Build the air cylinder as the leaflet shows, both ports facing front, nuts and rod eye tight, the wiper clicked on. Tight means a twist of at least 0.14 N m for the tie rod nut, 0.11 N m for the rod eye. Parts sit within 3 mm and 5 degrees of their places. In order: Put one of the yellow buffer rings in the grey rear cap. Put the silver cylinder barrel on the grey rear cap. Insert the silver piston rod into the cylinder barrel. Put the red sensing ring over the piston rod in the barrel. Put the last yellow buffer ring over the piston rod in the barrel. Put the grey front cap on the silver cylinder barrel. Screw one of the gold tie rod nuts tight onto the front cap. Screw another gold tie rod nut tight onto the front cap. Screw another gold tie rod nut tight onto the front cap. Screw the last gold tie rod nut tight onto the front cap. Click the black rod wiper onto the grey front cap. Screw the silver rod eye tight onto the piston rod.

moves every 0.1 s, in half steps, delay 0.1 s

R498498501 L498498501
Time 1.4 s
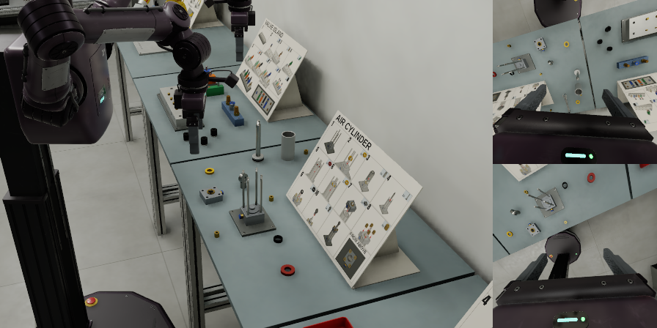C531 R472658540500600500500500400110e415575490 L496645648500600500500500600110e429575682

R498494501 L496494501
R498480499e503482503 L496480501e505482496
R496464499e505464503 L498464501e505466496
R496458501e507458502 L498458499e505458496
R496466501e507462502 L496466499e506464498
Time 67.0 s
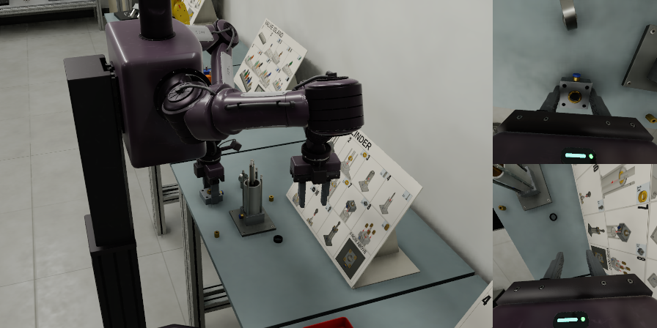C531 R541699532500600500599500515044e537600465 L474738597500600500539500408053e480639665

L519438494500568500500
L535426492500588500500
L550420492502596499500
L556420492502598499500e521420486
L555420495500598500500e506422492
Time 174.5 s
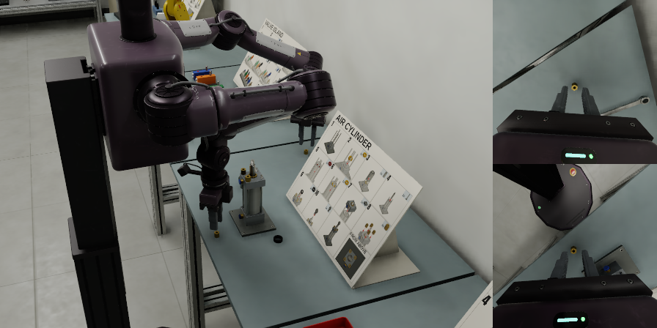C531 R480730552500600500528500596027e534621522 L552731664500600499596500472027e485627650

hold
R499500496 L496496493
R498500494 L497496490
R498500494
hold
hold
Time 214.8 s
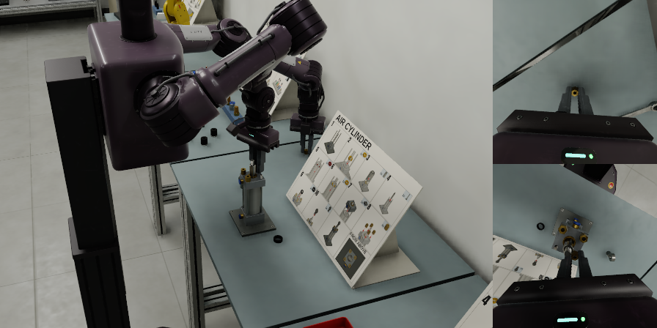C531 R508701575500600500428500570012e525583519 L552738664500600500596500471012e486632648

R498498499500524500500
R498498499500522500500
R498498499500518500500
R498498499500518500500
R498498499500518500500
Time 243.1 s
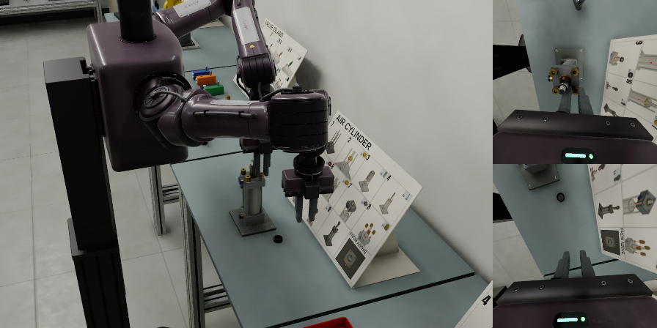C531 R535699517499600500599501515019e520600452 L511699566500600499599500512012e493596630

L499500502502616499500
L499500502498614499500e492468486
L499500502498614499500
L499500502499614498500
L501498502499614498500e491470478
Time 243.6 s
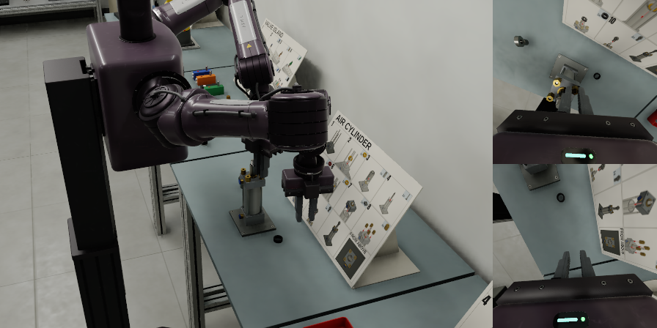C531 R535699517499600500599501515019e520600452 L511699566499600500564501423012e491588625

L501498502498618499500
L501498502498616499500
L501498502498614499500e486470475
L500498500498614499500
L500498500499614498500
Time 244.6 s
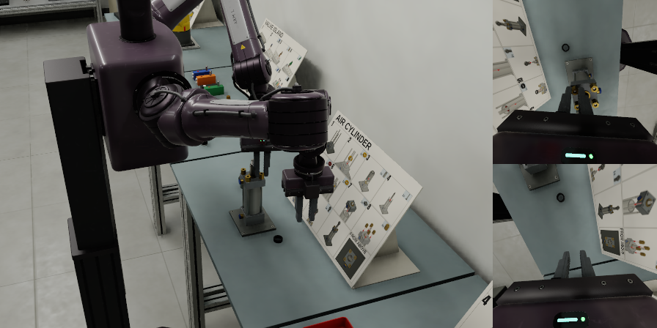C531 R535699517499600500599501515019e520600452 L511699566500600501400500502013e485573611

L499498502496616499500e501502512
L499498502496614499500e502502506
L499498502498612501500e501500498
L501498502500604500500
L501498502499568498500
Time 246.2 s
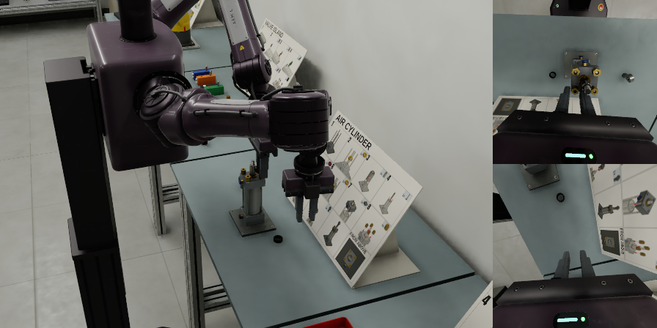C531 R536700517499600500599501515019e521600452 L511699566500600500473500596018e483570607

L499482498500496500500
L502486499500478500500
L506496498500456500500
L504500499500424500500
L500500500500398500500
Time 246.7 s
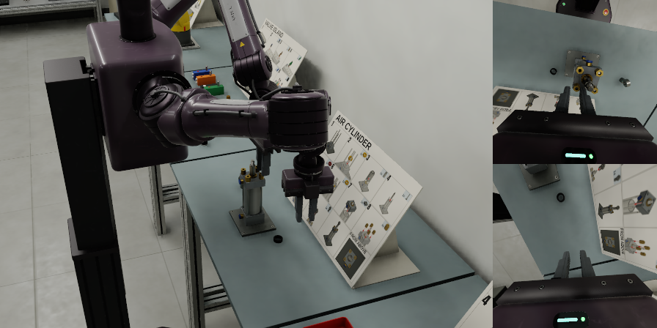C531 R535699517499600500599501515019e521600452 L512697565500600500457500590018e483570608

L499498502500388500500
L496498501500386500500
L496498501499386498500
L496500501501388498500e512526521
L496500501500386500500
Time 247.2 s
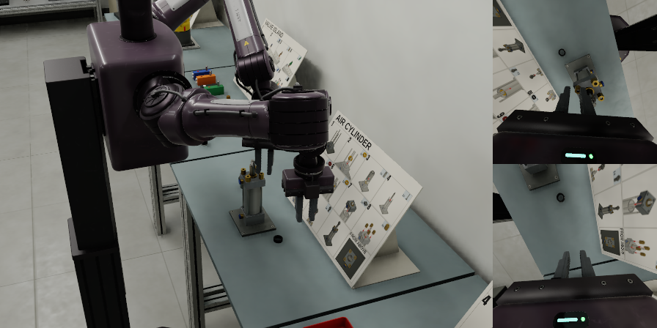C531 R535699517499600500599501515019e520600452 L513696565500600500400500508018e487578618

L498498501500386500500
L498500501500386500500e512530519
L496500501500386500500
L496498501500386500500
L499498502500386500500
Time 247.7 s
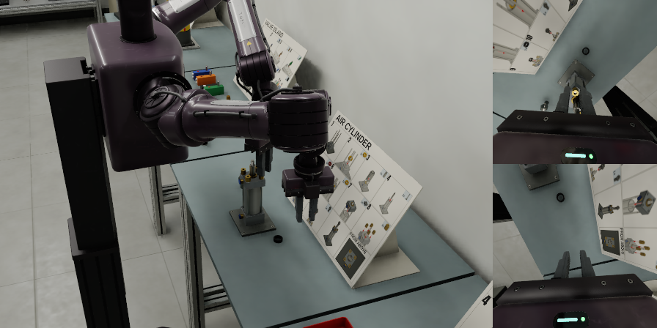C531 R536699517499600500599501515019e520600452 L512697565500600500447500415018e490586624

L499500502500386500500e510528512
L498500501500386500500
L496500501500386500500
L496500501502386499500
L496498501502386499500e507524508
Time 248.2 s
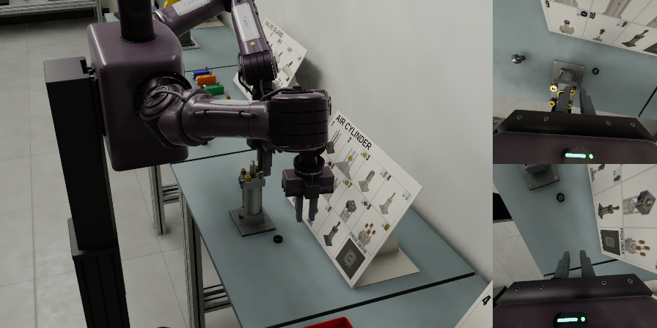C531 R535699517499600500599501515019e520600452 L513697565500600500552500415018e493594629

L496498501500386500500
L498498501500386500500e504514505
L498500501500386500500e501500498
L498500501500386500500e501504498
L494498502500392500500e499498498
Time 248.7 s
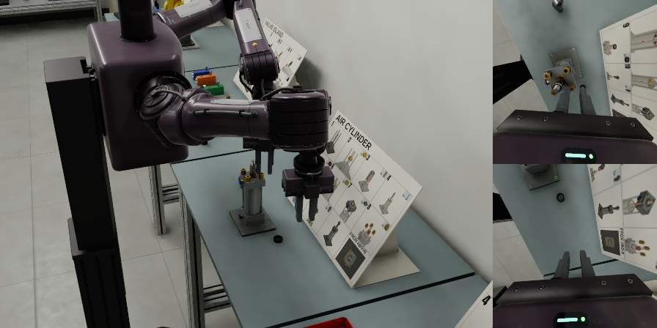C531 R535699517499600500599501515019e520600452 L513697565500600500600500497018e494599630

L491498505500412500500
L488500508500438500500e498506509
L489508505500466500500
L494514502500490500482
L496510501
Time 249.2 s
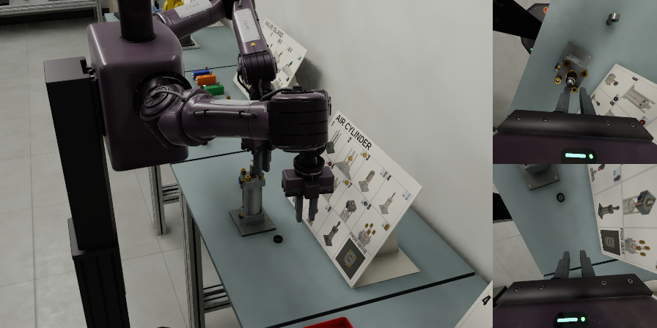C531 R535699517499600500599501515019e520600452 L511697566500600500570500571018e493600632

hold
hold
hold
hold
L499500502500508500500
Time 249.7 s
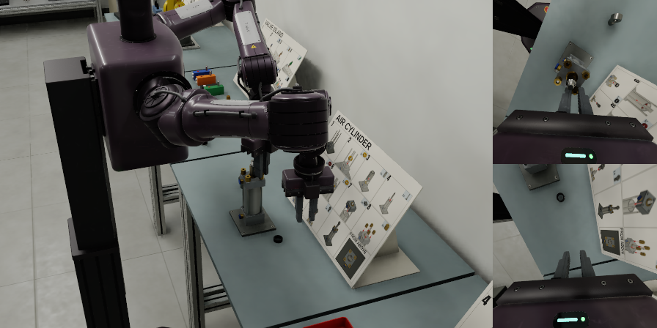C531 R535699517499600500599501515019e520600452 L511699566500600500570500571012e494601631

L499500502500548500500
L499500502500590500500e497478490
L499500502499610498500
L499500502499614498500e494470487
L499500502500614500500
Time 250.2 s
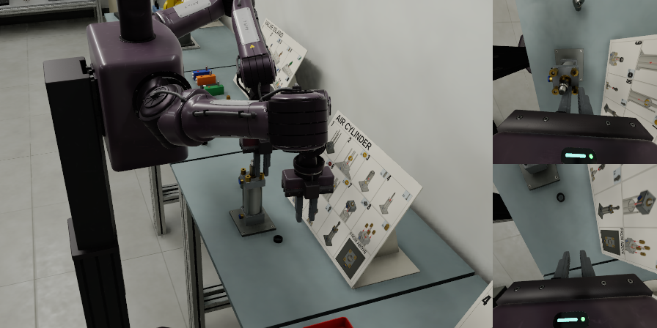C531 R535699517499600500599501515019e520600452 L511699566500600500599500511012e493597630

L499500502500614500500
L499500502498614499500e492470488
L499500502498614499500
L499500502499614498500
L501500502499614498500e489466478
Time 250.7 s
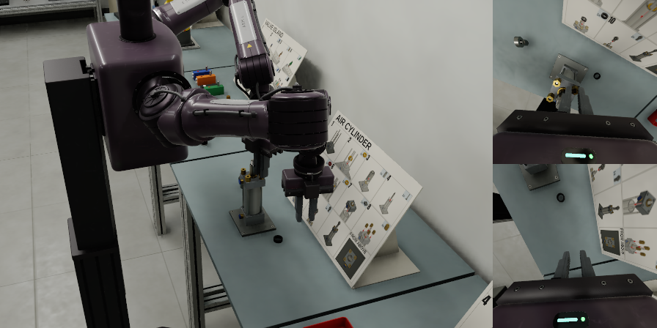C531 R535699517499600500599501515019e521600452 L511699566499600500556501417012e491589626

L501500502498616499500
L500500500498612499500
L500500500499614498500
L500500500499614498500e488470472
L500500500499614498500
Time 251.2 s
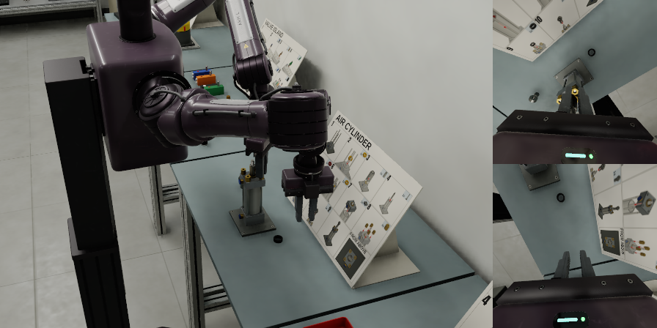C531 R535699517499600500599501515019e520600452 L511699566500600500451500413012e489581619

L500500500500612500500
L500500500500612500500e486474467
L500500500498614501500
L498500499498614501500
L498500501498614499500e496492485
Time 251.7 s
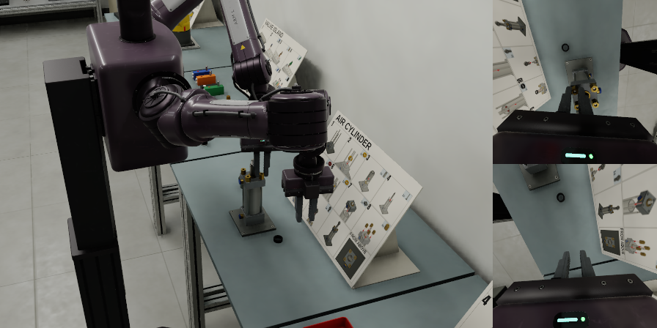C531 R535699517499600500599501515019e520600452 L511699566499600501400499502013e485573611

L499500502496616499500e502502508
L499500502498614501500e502502499
L499500502500612500500e501502498
L501500502500606500500
L501500502499568498500
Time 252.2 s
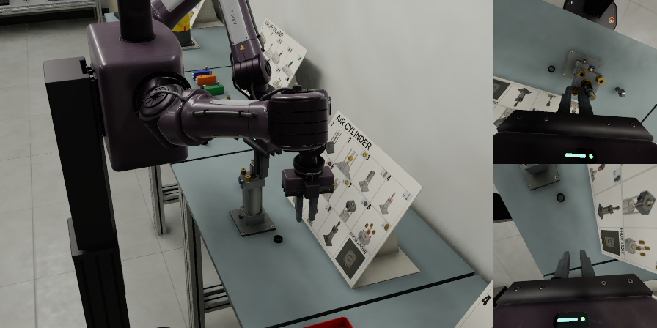C531 R535699517499600500599501515019e521600452 L511699566499600500446499584012e484572608

hold
hold
hold
L501498502500500500515
L501498502500500500506
hold
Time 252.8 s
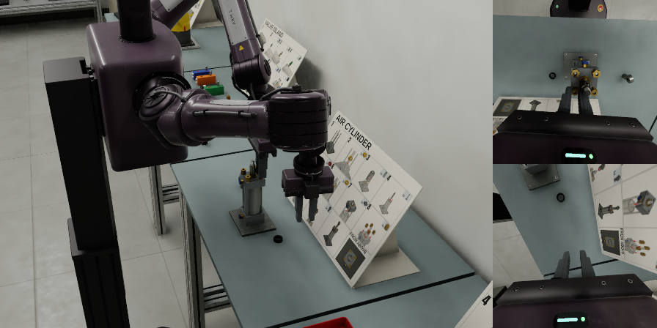C531 R535699517499600500599501515019e520600452 L511699566499600500474500597012e483570607

L498500501
hold
hold
hold
hold
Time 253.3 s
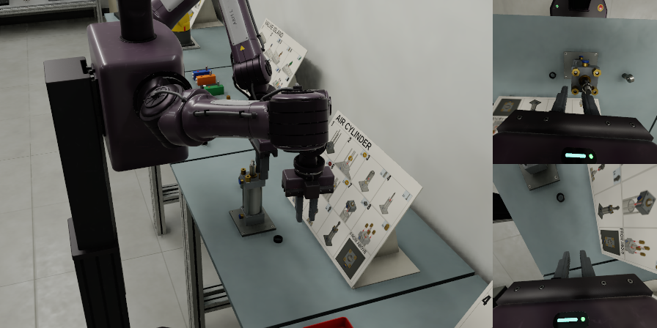C531 R536699517499600500599501515019e520600452 L511699566500600500474500596027e483570607

L498498501
L498490501
L500482500500496500500
L504486499500478500500
L506494498499456498500
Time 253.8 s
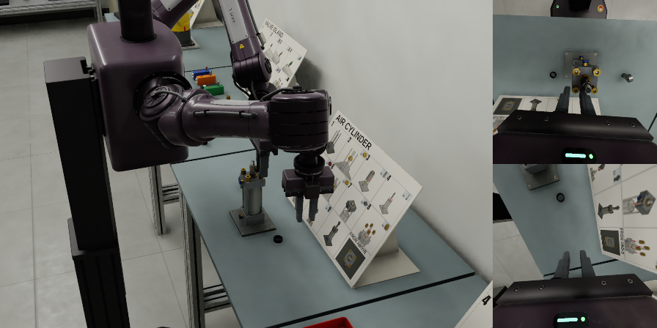C531 R536699517499600500599501515019e520600452 L511697566499600500472500596018e482569607

L501500498500430500500
L500500500500408500500
L499498502500400500500
L498498501500398500500
L496500501500398500500
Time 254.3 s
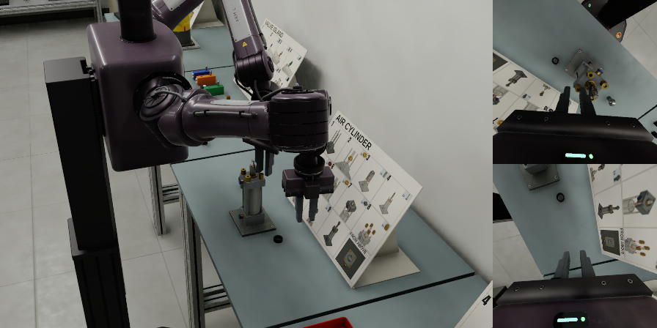C531 R536699517499600500599501515019e520600452 L513697565499600500417500555018e485574614

L496500501499398498500
L498500501501400498500e512522519
L496498501500400500500
L496498501500398500500
L498500501500398500500
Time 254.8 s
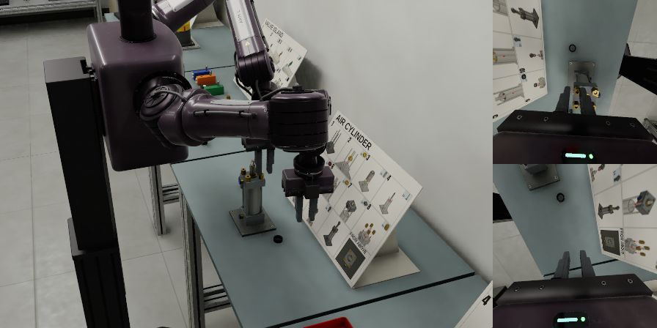C531 R535699517499600500599501515019e520600452 L512697565500600500408500462018e489581621

L498500501500398500500e510526514
L497498503500398500500
L497498503500400500500
L496500501500402500500
L495500504500418500500e505520511
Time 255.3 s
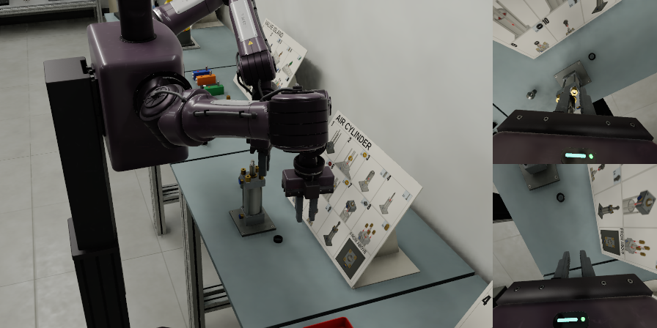C531 R535699517499600500599501515019e520600452 L512697565500600500480500402018e491589626

L492502507500442500500
L492512507502470499500
L495522504502490499500
L496518501500498500500
L498510501500500500482
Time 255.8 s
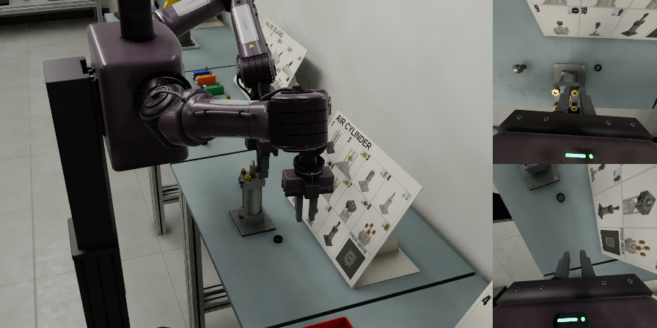C531 R535699517499600500599501515019e520600452 L512699566500600500527500404018e493594628

hold
L496500501
hold
hold
hold
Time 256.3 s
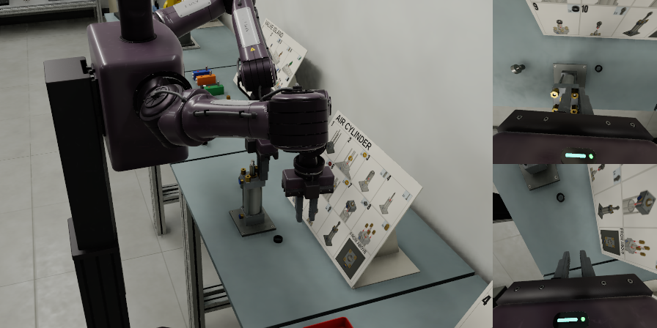C531 R535699517499600500599501515019e520600452 L512701566500600500527501404013e493595628

L498500501500504500500
L498500501500528500500
L498500501498550501500
L498500501498552501500
L498500501500544500500
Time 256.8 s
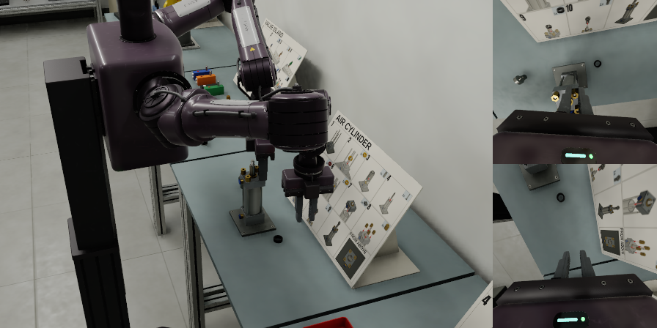C531 R535699517499600500599501515019e520600452 L512701566499600500503500400012e493593627

L498500501499536498500
L498500501499528498500e497488490
L498500501500522500500
L496500501500520500500
L496500501500518500500
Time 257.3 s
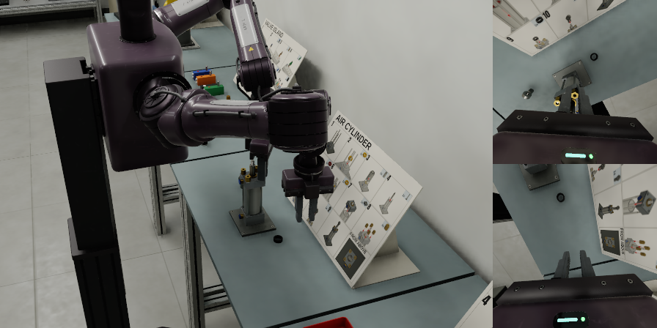C531 R535699517499600500599501515019e520600452 L512701566500600500474500403012e492590625

L496500501500518500500
L498500501500518500500
L498500501500516500500
L498498501499514498500
L498498501499514498500
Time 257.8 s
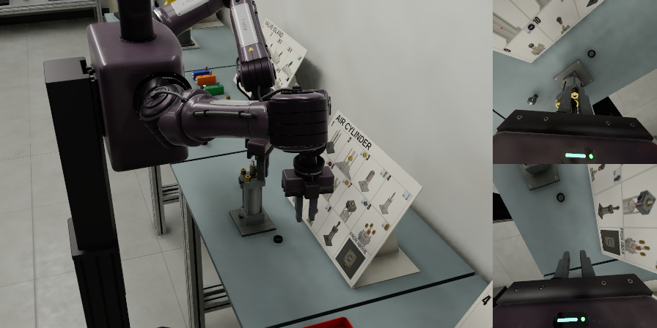C531 R535699517499600500599501515019e520600452 L512701566499600500461500408012e492589625

L496500501500516500500
L496500501502516499500
L496500501502514499500
L498498501500512500500
hold
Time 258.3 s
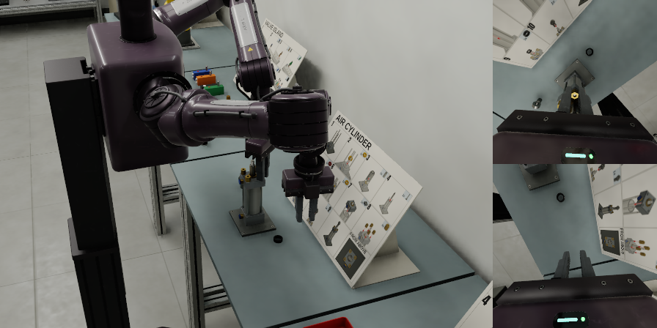C531 R536699517499600500599501515019e520600452 L512701565500600500451500413012e492589624

hold
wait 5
L498498501500502500514
L498498501500502500507
hold
hold
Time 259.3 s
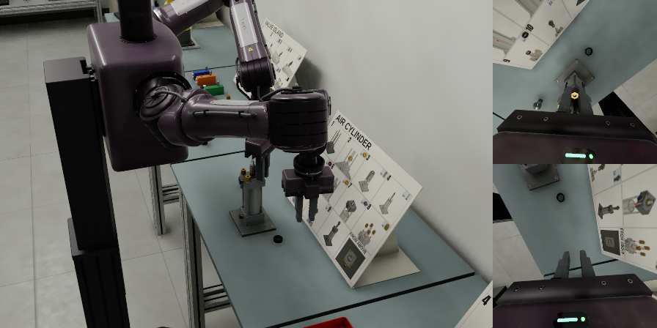C531 R535699517499600500599501515019e520600452 L512701565499600500449500414013e492588624

hold
hold
hold
hold
L498486501
L501460498499498498500
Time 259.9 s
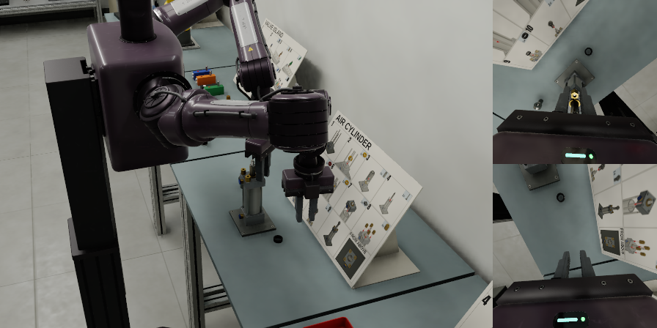C531 R535699517499600500599501515019e520600452 L512701565499600500448500415019e492588624

R493506510500500500520 L492436507499484498500
R484522530500502500500 L469420524500464500500
R475542551499504498500 L450428550500450500508e451468562
R469560572499506498500e554544570 L443456577500442500500e444480579
R464570583500506500500e556562579 L454498593501440502500
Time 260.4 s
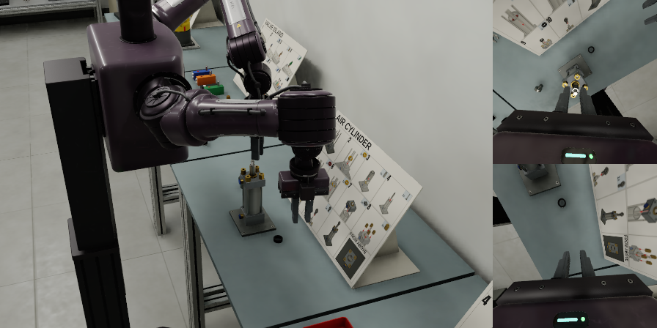C531 R533705523500600500599500514019e526601459 L506685570501600500470500405019e483580633

R461574586502506499500e548556594 L475544595501444502500
R465572579502506499500e538546593 L490574588501446502500
R469566565500506500500e526548588 L494584581500448500500
R477556544502504499500e515540564 L495588576502448499500
R487544520502502499500e507532531 L493590575502448499500
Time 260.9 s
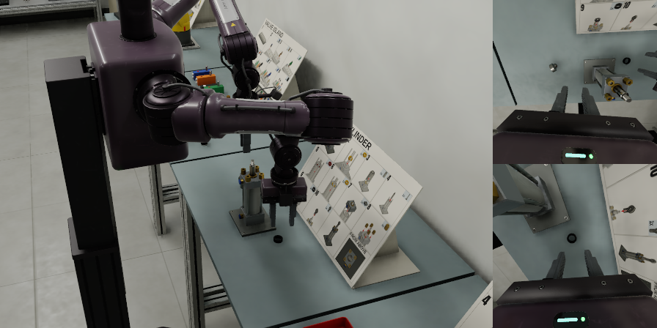C531 R523725545499600499600501508039e537616484 L500697595500600499523499403027e474589653

R495526504502502499500 L492584567502452499500e476582555
L493578556500456500500e468600555
R499500498 L495564541499464498500e470586540
L497548520501476498500e487560518
L497530505502486499500
